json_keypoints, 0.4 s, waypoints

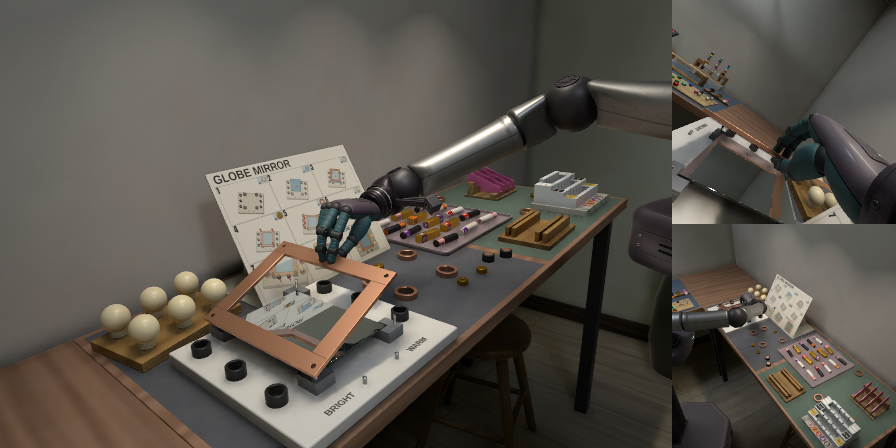R 364 539 137, -37 58 -73, -39 61 69, 3, tips 14 37 125, 25 55 125, 6 55 125, -10 43 55, -22 42 51. Base. Camera -368 701 436, 93 -22 -31, -25 -97 -6
{"arm": {"points": [408.5, 469.8, 223.6, 368.5, 532.3, 128.5, 359.4, 546.5, 144.5], "thumb": [14.1, 36.8, 125.2], "index": [24.7, 54.6, 124.9], "middle": [6.1, 55.4, 125.1], "ring": [-9.9, 42.9, 55.5], "little": [-21.9, 41.7, 50.5]}, "base": [0.0, 0.0, 0.000]}

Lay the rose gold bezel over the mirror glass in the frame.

{"arm": {"points": [413.3, 462.7, 213.7, 373.4, 525.0, 118.7, 365.5, 537.4, 132.3], "thumb": [14.3, 51.3, 120.3], "index": [22.7, 51.6, 123.9], "middle": [5.6, 49.1, 122.3], "ring": [-10.1, 42.7, 55.6], "little": [-21.4, 41.3, 51.5]}, "base": [-0.1, -0.2, 0.000]}
